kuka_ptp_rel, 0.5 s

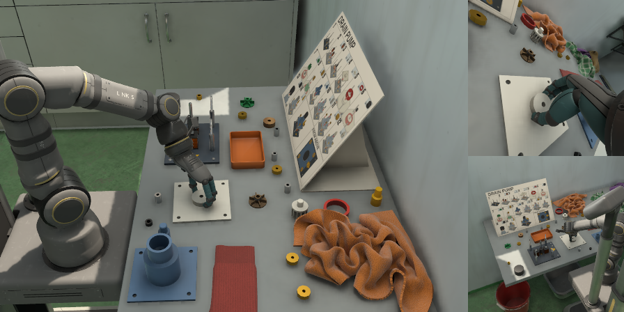R joints -32 -11 2 137 -44 59 109, 349 71 18, 0 0 -100, 65 -76 0, 36, tips 13 15 104, 18 65 105, 3 64 105. Torso joints 374. Base. Camera 410 -754 809, 1 77 -63, 100 -3 -1

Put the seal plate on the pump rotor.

PTP_REL {A1 -0.10, A2 -2.14, A3 -0.23, A4 -2.05, A5 1.62, A6 2.97, A7 -3.40}
GRIP(21.7)
SET_thumb({thumb_x 0.0, thumb_y -5.2, thumb_z 1.1})
SET_index({index_x 0.7, index_y 4.2, index_z 0.8})
SET_middle({middle_x 0.7, middle_y 2.0, middle_z 0.2})
